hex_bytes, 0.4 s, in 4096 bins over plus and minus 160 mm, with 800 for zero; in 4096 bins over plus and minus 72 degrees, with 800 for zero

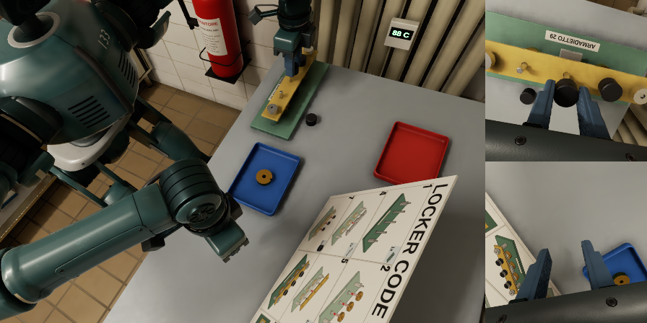R -106 528 152, 1 100 0, -63 0 78, 38. L 47 545 576, -1 100 0, 48 1 88, 27. Base. Camera 655, -12 86 50, 99 14 0

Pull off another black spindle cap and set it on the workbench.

800800800800800800A8951F7FB94F7F87F8800FFF800800800
